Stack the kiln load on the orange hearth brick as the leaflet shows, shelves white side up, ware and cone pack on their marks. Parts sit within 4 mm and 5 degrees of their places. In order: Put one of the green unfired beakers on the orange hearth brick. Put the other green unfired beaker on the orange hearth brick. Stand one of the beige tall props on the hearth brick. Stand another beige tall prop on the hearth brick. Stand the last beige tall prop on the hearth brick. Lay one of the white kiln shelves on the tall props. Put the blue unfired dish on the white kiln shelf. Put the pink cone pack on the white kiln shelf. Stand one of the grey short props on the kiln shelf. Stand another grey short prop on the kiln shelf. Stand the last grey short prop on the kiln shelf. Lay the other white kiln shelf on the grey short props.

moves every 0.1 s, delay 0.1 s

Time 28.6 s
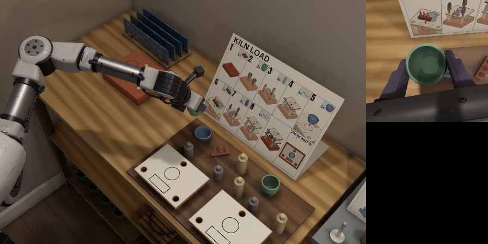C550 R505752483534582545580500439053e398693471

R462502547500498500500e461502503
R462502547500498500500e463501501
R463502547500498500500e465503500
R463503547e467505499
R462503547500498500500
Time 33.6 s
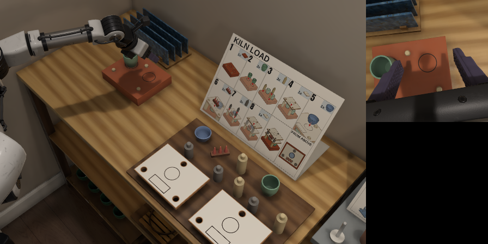C550 R468748533537583542575500434076e362699472

R540504454500509500500e519497503
R540505454500509500500e522497503
R539505454500509500500e524498503
R539505454499509500500e526500503
R539504454499509500500e528499502
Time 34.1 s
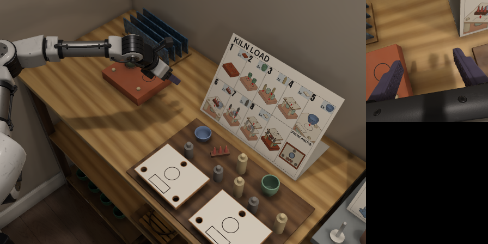C550 R488751509543583536564501423076e373698473

R539504454500509500500e531501502
R539505454500509500500e532502501
R540505453500510500500e533503500
R540505454499509500500e536502498
R539504454500509500500e538501496
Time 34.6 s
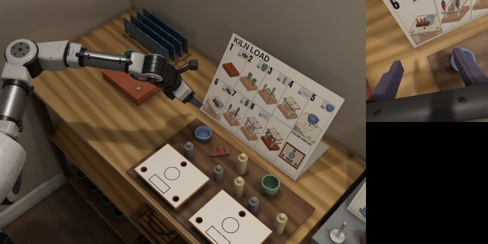C550 R507753486548583529551501414076e388698474

R539504454500509500500e537503495
R539504453500509500500e539504493
R539504454499509500500e540505491
R539505454500509500500e539505489
R539505454500509500500e542506486
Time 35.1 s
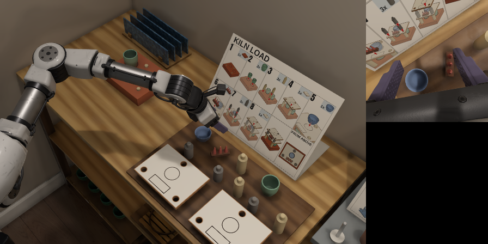C550 R527755463551583521537500407076e408700471

R539504453500509500500e541506484
R539504454500509500500e540506482
R539504454500509499500e540508480
R538504455500509499500e538507478
R536504457500509500500e537507476
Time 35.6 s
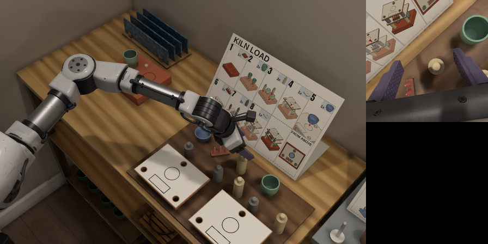C550 R547757439554583512522500402076e429703462

R531503462500507500500e532506477
R526503468500506500500e525506480
R519503477500504499500
R513502484500503500500
R507500492
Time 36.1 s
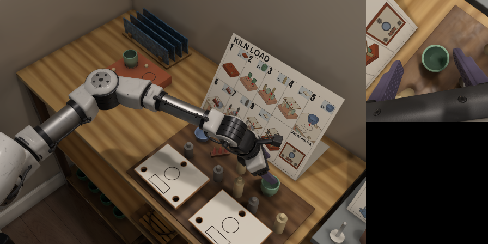C550 R561759421555583506510500400076e444706451

R503500497500501500500
hold
hold
hold
R500509500
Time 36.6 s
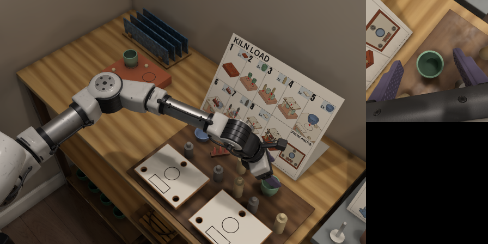C550 R563760419555583505508500400076e446707450

R500519501500500500497
R500528501
R501530501e501512500
R501527501
R501522501
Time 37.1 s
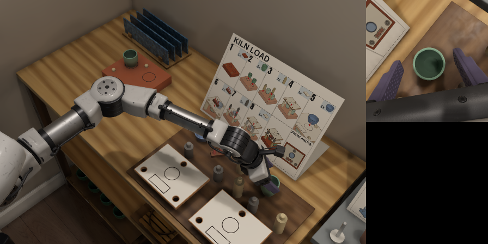C550 R563769420555583505508500400076e447712450

R501516501500500500497
R500512500
R500507500500500500497
hold
R500501500500500500497
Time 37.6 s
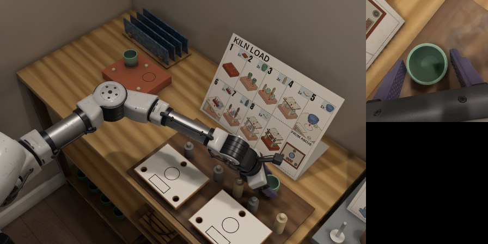C550 R564777420555583505508500400067e447716450

hold
R500500500500500500497
hold
R500499500500500500497
R500500500
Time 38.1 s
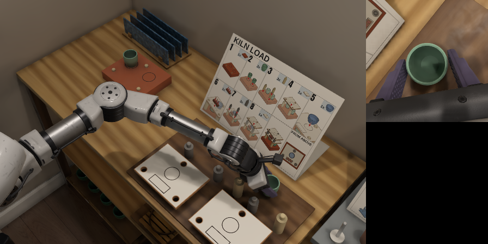C550 R564777420555583505508500400061e447716450

R500500500500500500497
hold
R500500500500500500497
hold
R500500500500500500497
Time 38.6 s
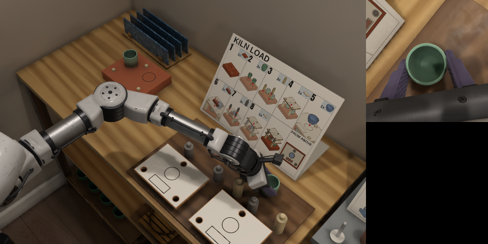C550 R564777420555583505508500400053e447716450

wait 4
R500488500
R500474500
R500457500e497479501
R499450502e495474501
R493447510500498500500e490472505
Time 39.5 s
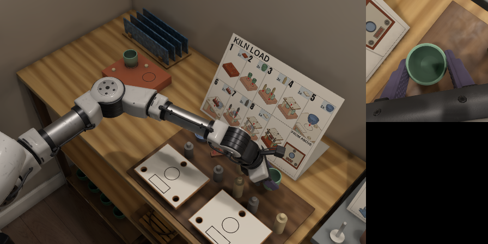C550 R564765420555583505508500400052e447712450

R484453520500496500500e482473511
R474469532500493500500e473480519
R467487541500492500500e466487524
R463499546500491500500e462494526
R462502547500491500500e459495525
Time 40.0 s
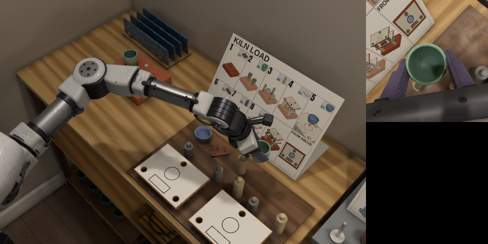C550 R552749434555583510518500402052e436700457

R461503546500490500500e461497522
R462503546500490500500e462497519
R462504546500490501500e461498517
R462504547499491501500e460498515
R461504546499491500500e461499513
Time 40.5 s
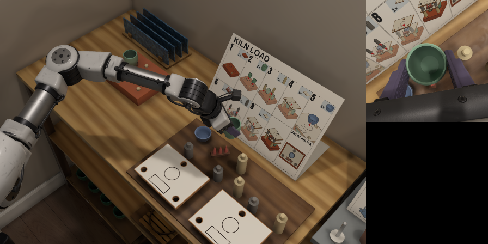C550 R533751457552583519534500406052e416699468

R461503547500490500500e460500511
R461503547501490500500e463498508
R462503546500491501500
R462503546500491501500
R462503546500490500500
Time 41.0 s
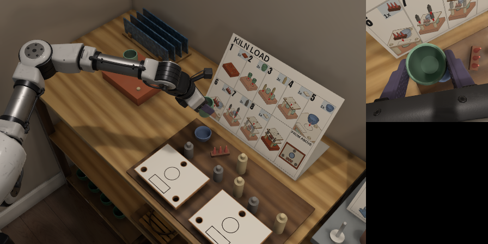C550 R514753481548583527549500413052e397698473

R461503546500490500500e467499502
R461503546500490500500
R461503547500491500500
R461504546500491500500e473504500
R461503546500490501500e476503499
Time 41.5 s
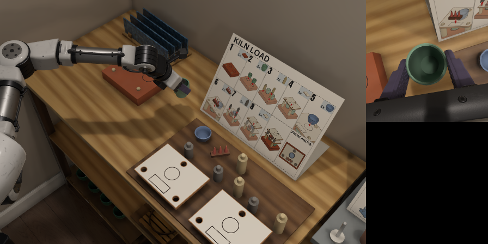C550 R494754504543583535563500422052e380700474

R461503546500490501500e478501498
R462505545500491500500e479504498
R464508543501492500500e481505498
R469512536501493500500e485508499
R476514528500495500500
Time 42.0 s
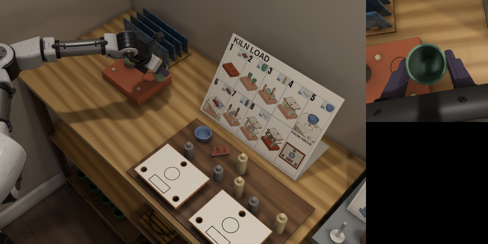C550 R476757527537583541574500433052e369702473

R484513520500497500500
R489510513
R494506507
hold
R500500500
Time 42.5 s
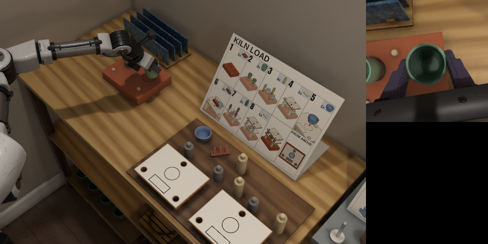C550 R469762535535583542576500436052e365706474

hold
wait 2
R495502506
R490505512
R488509514
R492511510
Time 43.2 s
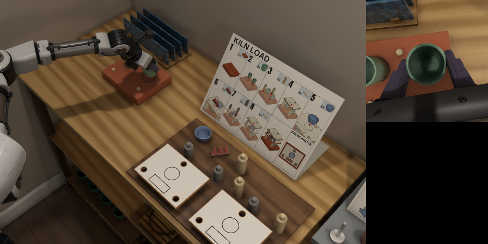C550 R467763538535583542577500436052e364707473

R496512505
R498511501e499503500
R499509500e502501501
R500507500
hold
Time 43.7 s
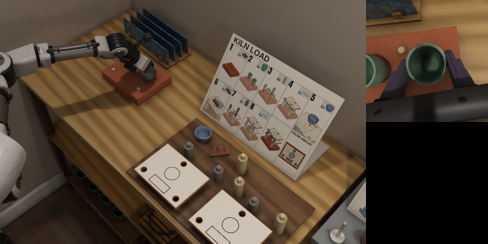C550 R465769539535583542576500436052e364709474

R500502500
hold
hold
R500500500500500500516
hold
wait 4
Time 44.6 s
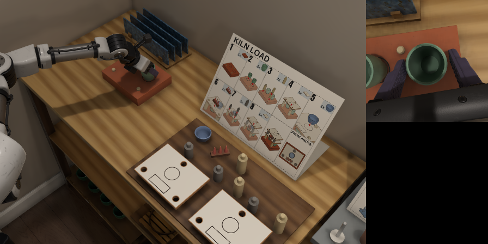C550 R465770539535583542576500436068e364710474

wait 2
R500488500
R500474498
R503458493
R507454486500502499484e499475496
R517465471501505498500e498479496
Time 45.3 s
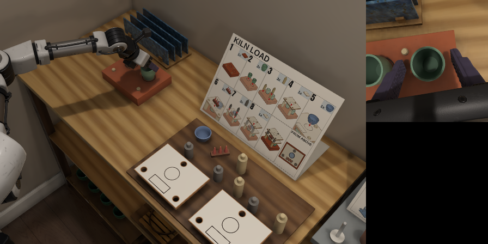C550 R465761538535583543577500436068e363706473

R525484456502508496500e496489497
R532498447502510495500e498498499
R532501446502510495500e501500500
R532502446502510496500e504500501
R532502445502510496500e507501502
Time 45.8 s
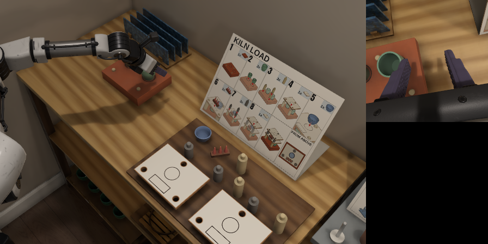C550 R477752518546579540568498426052e362700472

R532503446502510495500e509503503
R531503446502510495500
R531502446502510495500
R532502445502510495500
R532502445502510495500
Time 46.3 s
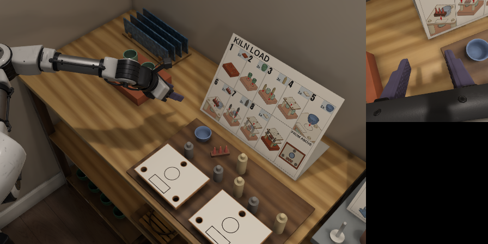C550 R493753490558574534554497416052e368702473

R531502446502510496500
R531502446502510496500
R531502445502510495500e532506502
R530502445502510495500e534509501
R530502446503510495500e535508500
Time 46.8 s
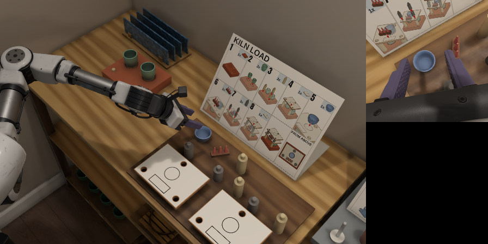C550 R509754463569568526538496408052e382706475

R530502445503510495500e537511499
R531502445502510495500
R530502446502510496500
R529502449502510496500
R525502455502509496500
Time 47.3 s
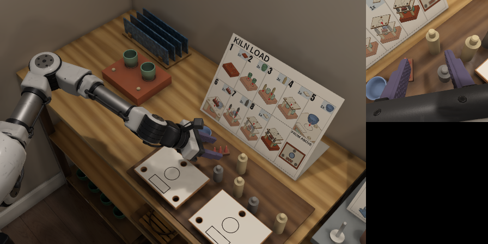C550 R524755435578561516522498402052e402711474

R520501463501507496500
R515501472501505497500
R510501481501503498500
R506500490
R502500496500501500500
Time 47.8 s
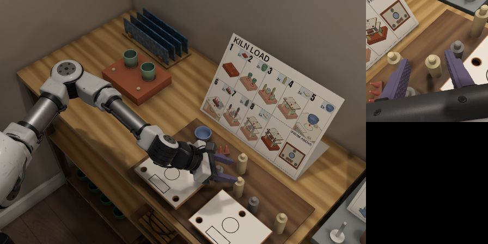C550 R533756418582556509511500401052e415715470

hold
hold
R503508502
R507517502500500500493
R510524502
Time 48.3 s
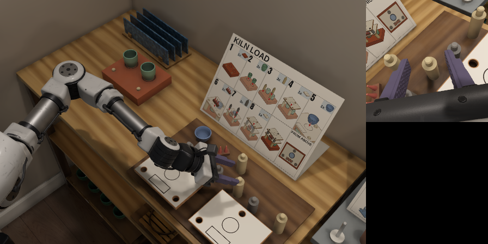C550 R534756417582556508510500400052e416715470

R511525501
R510522501
R508518501500500500493
R506514501
R505511501
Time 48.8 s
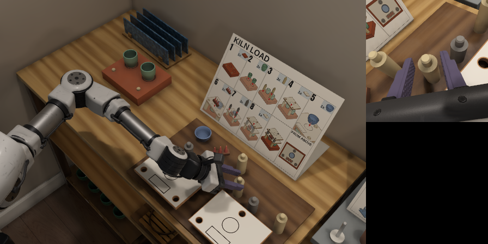C550 R539768418582556508510500400039e420723469

hold
R501503500
hold
R500500500500500500493
hold
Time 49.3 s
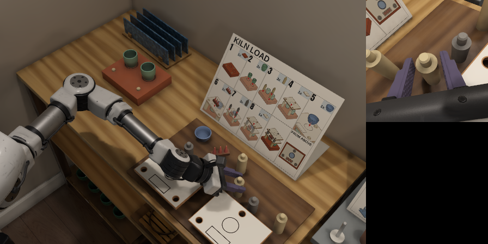C550 R541771418582556508510500400039e421725468

hold
hold
R500500500500500500493
hold
hold
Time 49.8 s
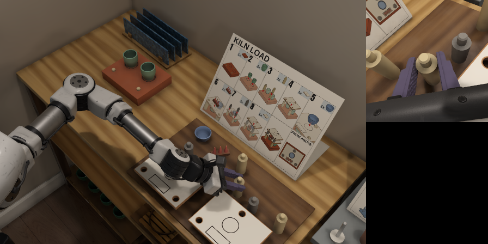C550 R541771418582556508510500400029e421725468

hold
R500501500500500500493
R500501500500500500504
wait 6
R500488500
R499474501
R498458507500499500500
R494454516500498500500
R489464533500495500500
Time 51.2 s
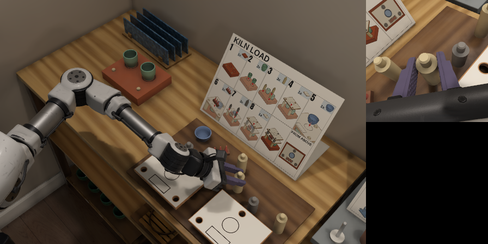C550 R540762419582556508510500401029e420719469

R483480548500493500500
R480491557500492500500
R478494559500492500500
R477494558500492500500
R477495557500492499500
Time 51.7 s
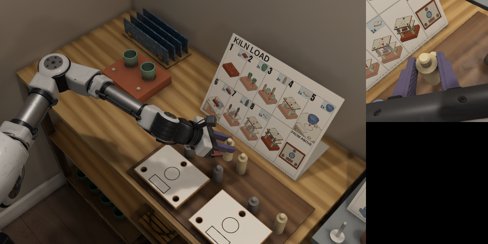C550 R532751442581556517521500402029e404710474

R476495557501492500500
R474495556500492500500
R472494555500492500500
R471494555500492500500
R470495555500492500500
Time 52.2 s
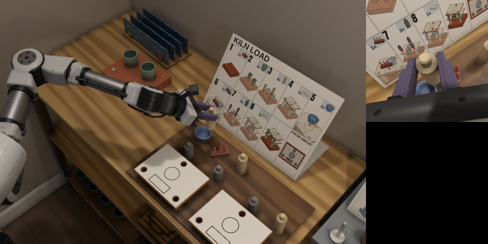C550 R519748470578556528534500406029e386708476

R470496554500492500500
R469496553500492500500
R468496552501492500500
R466496553501492500500
R466497552500492500500
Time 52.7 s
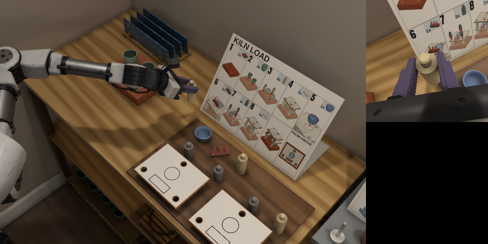C550 R504746497573556539547500412029e370705474

R465498552500491500500
R465499551500491500500
R463500550500491500500
R463501549500492500500
R462502548500492500500
